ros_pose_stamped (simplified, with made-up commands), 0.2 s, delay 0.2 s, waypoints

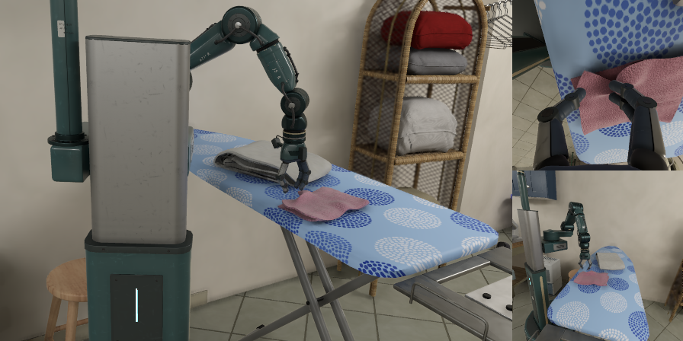R 134 -366 953, 4 -6 -100, 54 -84 7, 30, tips 0 -23 122, 10 21 123, -10 22 123. Camera -1167 -163 1385, 95 -8 -29, -6 -100 6
pose: {position: {x: 0.1339, y: -0.3661, z: 0.9532}, orientation: {x: 0.958, y: 0.285, z: 0.012, w: 0.033}}
gripper: {position: 0.0302}
thumb: {thumb_x: 0.0000, thumb_y: -0.0230, thumb_z: 0.1221}
index: {index_x: 0.0097, index_y: 0.0214, index_z: 0.1232}
middle: {middle_x: -0.0097, middle_y: 0.0217, middle_z: 0.1231}

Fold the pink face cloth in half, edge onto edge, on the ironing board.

pose: {position: {x: 0.1277, y: -0.3564, z: 0.9505}, orientation: {x: 0.960, y: 0.278, z: 0.013, w: 0.040}}
gripper: {position: 0.0301}
thumb: {thumb_x: 0.0000, thumb_y: -0.0235, thumb_z: 0.1214}
index: {index_x: 0.0097, index_y: 0.0220, index_z: 0.1233}
middle: {middle_x: -0.0097, middle_y: 0.0224, middle_z: 0.1233}
